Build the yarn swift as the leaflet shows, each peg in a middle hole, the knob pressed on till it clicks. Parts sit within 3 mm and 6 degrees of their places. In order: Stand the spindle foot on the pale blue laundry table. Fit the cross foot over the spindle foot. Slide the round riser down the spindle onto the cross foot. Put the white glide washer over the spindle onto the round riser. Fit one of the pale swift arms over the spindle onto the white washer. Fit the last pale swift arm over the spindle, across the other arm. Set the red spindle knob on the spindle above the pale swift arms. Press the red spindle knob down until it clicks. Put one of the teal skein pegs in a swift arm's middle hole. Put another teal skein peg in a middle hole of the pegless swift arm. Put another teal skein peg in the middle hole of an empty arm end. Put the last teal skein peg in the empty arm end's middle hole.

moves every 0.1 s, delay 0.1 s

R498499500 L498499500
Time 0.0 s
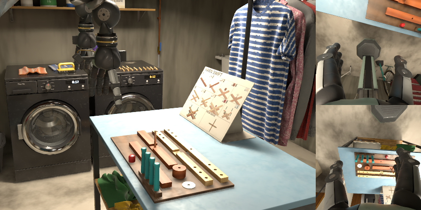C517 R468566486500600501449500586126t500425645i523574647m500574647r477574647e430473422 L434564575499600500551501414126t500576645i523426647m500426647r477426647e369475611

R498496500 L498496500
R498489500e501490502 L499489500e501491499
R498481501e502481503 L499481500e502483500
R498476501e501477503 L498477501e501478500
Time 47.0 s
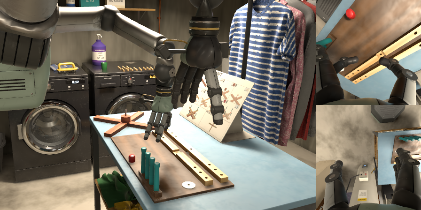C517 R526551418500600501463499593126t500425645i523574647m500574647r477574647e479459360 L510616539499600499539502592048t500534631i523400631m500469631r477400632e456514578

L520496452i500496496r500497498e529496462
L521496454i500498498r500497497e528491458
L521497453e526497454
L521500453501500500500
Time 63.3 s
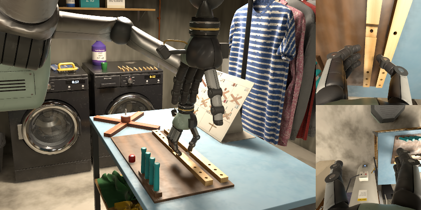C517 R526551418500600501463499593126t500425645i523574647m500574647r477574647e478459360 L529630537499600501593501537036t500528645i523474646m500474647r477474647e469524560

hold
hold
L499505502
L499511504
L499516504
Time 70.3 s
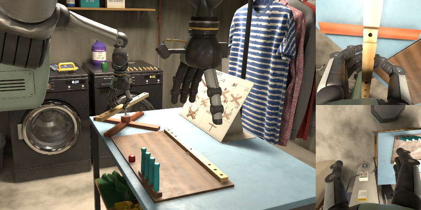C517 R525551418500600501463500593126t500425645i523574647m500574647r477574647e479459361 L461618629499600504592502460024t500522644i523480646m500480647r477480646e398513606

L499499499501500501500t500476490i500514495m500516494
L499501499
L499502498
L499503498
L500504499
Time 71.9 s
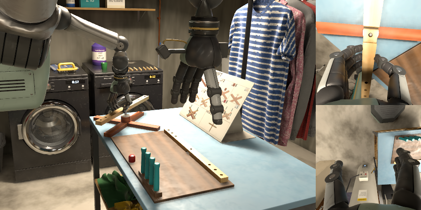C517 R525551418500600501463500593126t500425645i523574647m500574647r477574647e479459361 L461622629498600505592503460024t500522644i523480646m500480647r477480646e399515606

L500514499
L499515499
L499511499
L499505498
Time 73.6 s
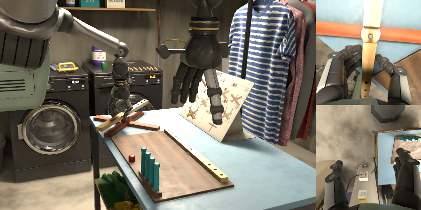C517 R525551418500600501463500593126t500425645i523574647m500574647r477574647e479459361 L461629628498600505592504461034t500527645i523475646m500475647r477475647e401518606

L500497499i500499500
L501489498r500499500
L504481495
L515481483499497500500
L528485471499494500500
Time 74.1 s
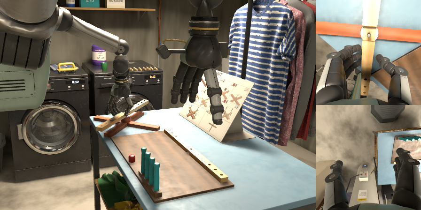C517 R525551418500600501463500593126t500425645i523574647m500574647r477574647e479459361 L462625628498600505592504461037t500528645i523474646m500473647r477474647e401516606

L536492464500491500500
L537498463500489500500
L537502462499489499500
L536503463499490499500
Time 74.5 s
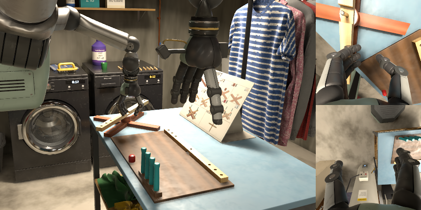C517 R526551418500600501463500593126t500425645i523574647m500574647r477574647e479459361 L476621613498600504596503473037t500528645i523474646m500473647r477474647e412516604

L536504463499490499500e539502489
L536504463500490499500
L537503463500490499500
L536504463499490499500
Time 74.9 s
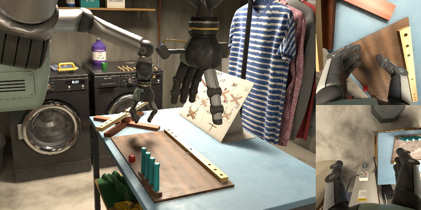C517 R525551418501600501463500593126t500425645i523574647m500574647r477574647e478459361 L491623597498600503599502489037t500528645i523474646m500473647r477474647e427517599

L536505463499490499500
L537504463499490499500
L536504463500491499500
L535504464500491500500
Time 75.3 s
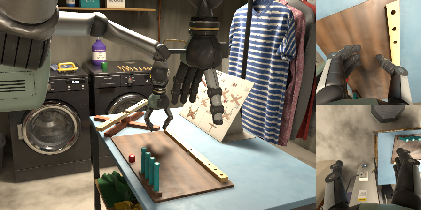C517 R526551418501600501463500593126t500425645i523574647m500574647r477574647e478459360 L508625580498600502600501504037t500528645i523474646m500473647r477474647e443521590

L536504463499490499500
L536504464499490499500
L536504463500490499500
L535503464500491499500
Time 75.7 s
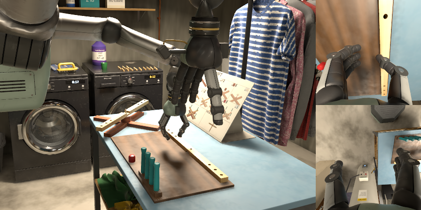C517 R526551418500600501463500593126t500425645i523574647m500574647r477574647e478459360 L523628563498600501598501519037t500528645i523474646m500473647r477474647e458526576

L534504464500491499500
L533504466500491499500
L525503474500493499500
L516502483500495499500
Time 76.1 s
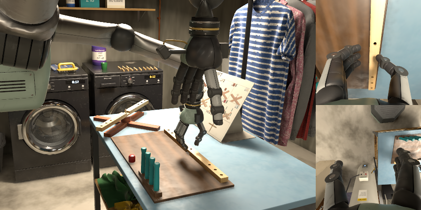C517 R526551418500600501463500593126t500425645i523574647m500574647r477574647e478459360 L539630547499600500594501533037t500528645i523474646m500473647r477474647e471530553

L507500492
hold
hold
hold
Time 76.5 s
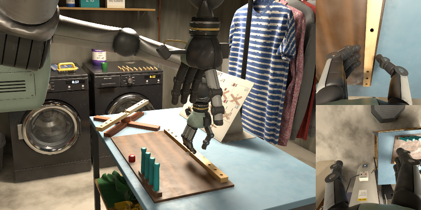C517 R526551418500600501463499593126t500425645i523574647m500574647r477574647e478459360 L544630542499600500593500537037t500528645i523474646m500473647r477474647e475532543

hold
hold
L497499500
L496499501
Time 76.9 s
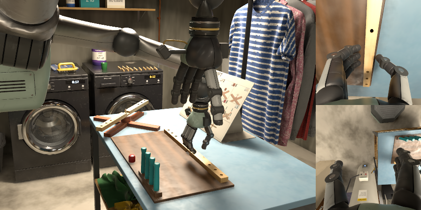C517 R526551418500600501463499593126t500425645i523574647m500574647r477574647e478459360 L544630542500600500593500537037t500528645i523474646m500473647r477474647e475532543

hold
hold
hold
hold
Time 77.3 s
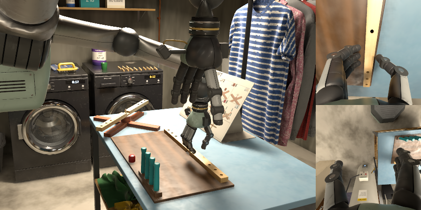C517 R526551418500600501463499593126t500425645i523574647m500574647r477574647e478459360 L544630543500600500593500537037t500528645i523474646m500473647r477474647e474532544

L498504502
L499511504
L498515504
L498515502
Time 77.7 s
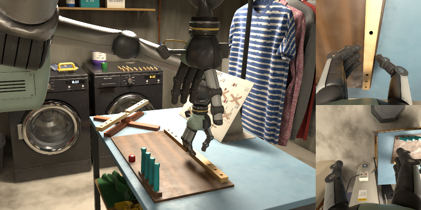C517 R526551418500600501463499593126t500425645i523574647m500574647r477574647e478459360 L544635544499600500593500537037t500528645i523474646m500473647r477474647e475536539

L498512501
L498507500
L497503501
L496500500
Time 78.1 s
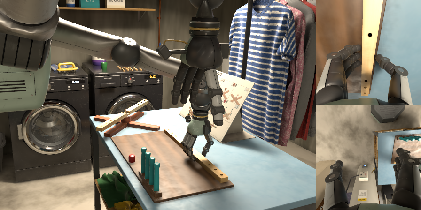C517 R526551418500600501463499593126t500425645i523574647m500574647r477574647e478459360 L545639544499600500593500537037t500528645i523474646m500473647r477474647e475540533

hold
hold
hold
hold
L496498500
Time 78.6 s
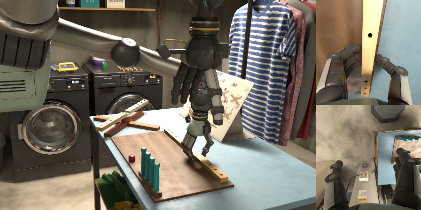C517 R526551418500600501463499593126t500425645i523574647m500574647r477574647e478459360 L545639544500600500593500537037t500528645i523474646m500473647r477474647e475540532

L495498500
hold
hold
hold
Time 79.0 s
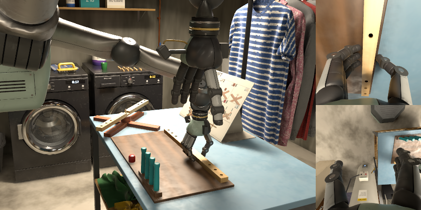C517 R526551418500600501463499593126t500425645i523574647m500574647r477574647e478459360 L544639544500600500593500537037t500528645i523474646m500473647r477474647e475539534

hold
Lt500497500i500503500m500504500r500503500
Lt500496500i500505500m500506500r500505500
Lt500496500
Lt500496500i500505500m500506500r500505500
Lt500496500i500505500m500506500r500505500
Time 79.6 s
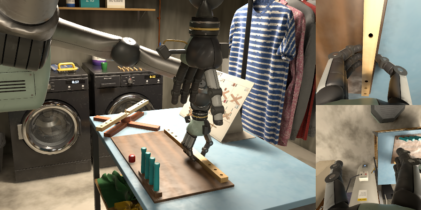C517 R526551418500600501463499593126t500425645i523574647m500574647r477574647e478459360 L544639544500600500593500537030t500525645i523478646m500478647r477477647e475539534

Lt500501500i500501500m500501499r500505500
Lt500491497i500504498m500505498r500504498
L497499500500500500500t500481493i500509497m500510496r500508497
Lt500473488i500513495m500514495r500512495
L496498500
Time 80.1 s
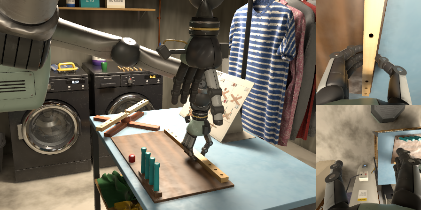C517 R526551418500600501463499593126t500425645i523574647m500574647r477574647e478459360 L544639544499600500593500537026t500523644i523480646m500480646r477480646e475540533

L495493501i500513496r500513496
L496483501m500514496e501486518
L495470502e498475532
L492457505e494468539
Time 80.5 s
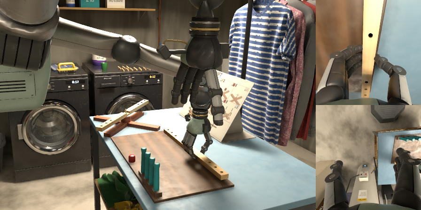C517 R526551418500600501463499593126t500425645i523574647m500574647r477574647e478459360 L544635544499600500593500537024t500522644i523480646m500480647r477480646e475533542

L486453515500498500500e490468542
L478460526500495500500e483469545
L471472535500491500500e479471545
L467483541499488501500e475480540
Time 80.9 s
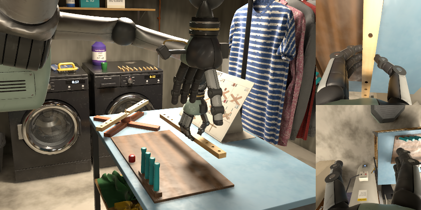C517 R526551418500600501463499593126t500425645i523574647m500574647r477574647e478459360 L539619551500600501592500540024t500522644i523480647m500480647r477480646e470522559

L465493542499488501500e473491536
L465497544500488501500
L465498544500489500500
L465500543500489500500
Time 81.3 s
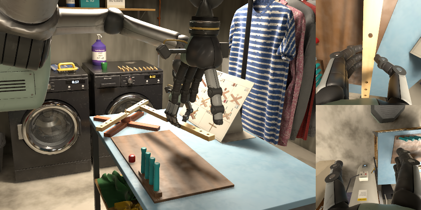C517 R526551418500600501463499593126t500425645i523574647m500574647r477574647e478459360 L526614570499600500583500556024t500522644i523480647m500480647r477480646e457516577

L466499544500489501500
L466499543500489501500
L465499544501489500500
L466499543501489500500t500476490i500514495m500515495r500514495
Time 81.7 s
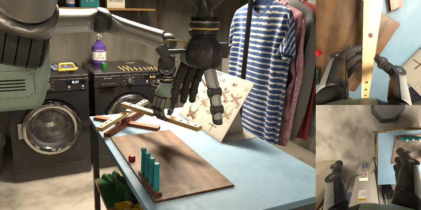C517 R525551418500600501463499593126t500425645i523574647m500574647r477574647e478459360 L511614589499600500572501569024t500522644i523480647m500480647r477480646e443516590

L466499543500489501500
L465499544500489501500
L466499543501489500500
Re502500503 L467499542501489500500e479499508
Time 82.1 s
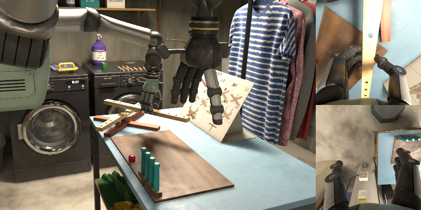C517 R525551418500600501463499593126t500425645i523574647m500574647r477574647e478459360 L497615610499600500559501581024t500522644i523480647m500480647r477480646e430517598

L466500542500488500500e483499506
L467501541500487500500
L471502536501489500500
L479504526
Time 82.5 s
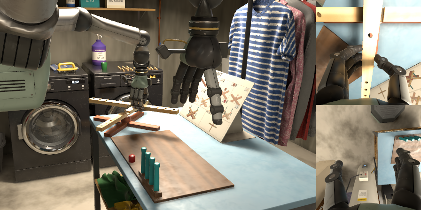C517 R525551418501600501463499593126t500425645i523574647m500574647r477574647e478459360 L482616631499600500541501591024t500522644i523480647m500480647r477480646e419517602

L488503514
L494500505
hold
hold
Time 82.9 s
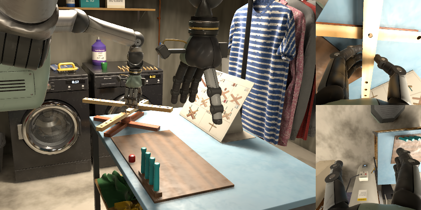C517 R525551418501600501463500593126t500425645i523574647m500574647r477574647e478459360 L478617637500600500540500592024t500522644i523480647m500480647r477480646e418518602

hold
hold
hold
L502499498
L503499497
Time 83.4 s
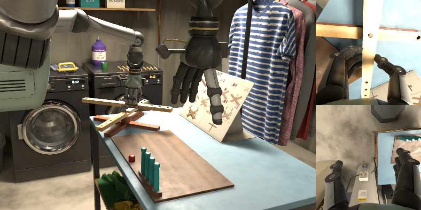C517 R525551418500600501463500593126t500425645i523574647m500574647r477574647e478459360 L478617637499600500539500592024t500522644i523480647m500480647r477480646e418518602

hold
hold
hold
L498501497498500503500
L498504495497500505500
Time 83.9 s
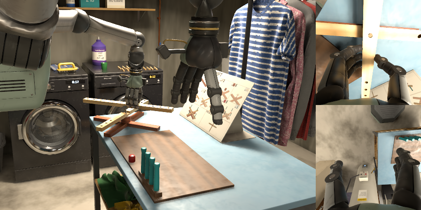C517 R525551418500600501463500593126t500425645i523574647m500574647r477574647e478459360 L479617637499600500540500592024t500522644i523480647m500480647r477480646e419518602

L500507495498500503500
L500508497
L498508499
L498507499
